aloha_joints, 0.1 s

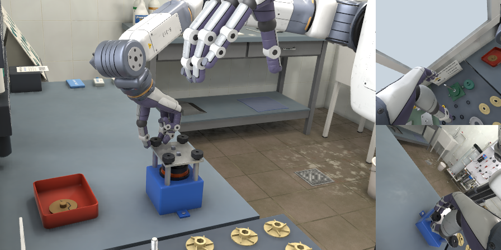R joints 97 24 -115 66 -64 109 16, 548 -224 138, 0 1 -100, -93 -38 0, 30, tips 16 25 124, 24 69 126, 7 69 125, -10 41 65, -21 40 59. L joints 102 35 -72 101 71 -97 62, 572 116 391, 0 0 -100, -100 0 0, 96, tips 15 12 123, 21 -106 124, 4 -106 125, -13 -107 122, -28 -104 102. Torso joints 741. Base. Camera 819 528 505, -39 -84 -38, -92 39 6
[1.788, 0.604, -1.257, 1.756, 1.237, -1.689, 1.076, 1.00, 0.015, 0.012, 0.123, 0.021, -0.106, 0.124, 0.004, -0.106, 0.125, -0.013, -0.107, 0.122, -0.028, -0.104, 0.102, 1.693, 0.425, -1.999, 1.158, -1.124, 1.896, 0.283, 0.31, 0.016, 0.025, 0.124, 0.024, 0.069, 0.126, 0.007, 0.069, 0.125, -0.010, 0.041, 0.065, -0.021, 0.040, 0.059, 0.741, 0.000, 0.000, 0.000]

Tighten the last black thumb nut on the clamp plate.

[1.789, 0.602, -1.257, 1.755, 1.237, -1.690, 1.077, 1.00, 0.015, 0.012, 0.123, 0.021, -0.106, 0.124, 0.004, -0.106, 0.125, -0.013, -0.107, 0.122, -0.028, -0.104, 0.102, 1.773, 0.406, -2.092, 1.349, -1.324, 1.838, -0.077, 0.31, 0.016, 0.025, 0.124, 0.024, 0.070, 0.125, 0.007, 0.069, 0.125, -0.010, 0.040, 0.066, -0.021, 0.039, 0.060, 0.740, 0.000, 0.000, 0.000]
